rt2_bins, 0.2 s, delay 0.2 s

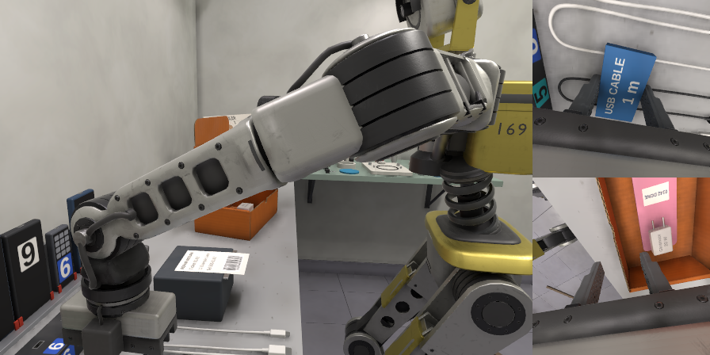R 430 -130 118, 0 0 -100, 100 -6 0, 51. L 422 507 14, 0 0 -100, -99 -14 0, 55. Base. Camera 179 787 354, 27 -94 -23, -96 -28 2

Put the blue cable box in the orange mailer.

0 128 128 128 128 128 128 136 128 128 133 128 128 128 134 128 128 128
